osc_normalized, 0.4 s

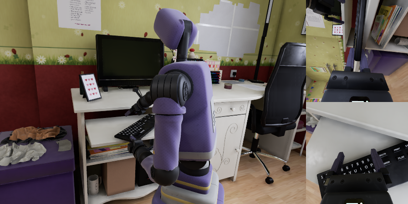R 408 -270 698, 72 -24 -65, -32 -95 0, 68. L 317 -100 624, 72 -69 0, 0 0 -100, 13. Camera -72 680 1062, 34 -90 -27, -93 -36 6

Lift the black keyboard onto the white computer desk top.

[0.000, 0.000, 0.000, 0.000, 0.000, 0.000, -1.00, 0.061, 0.210, 0.009, 0.000, 0.000, 0.000, 1.00]
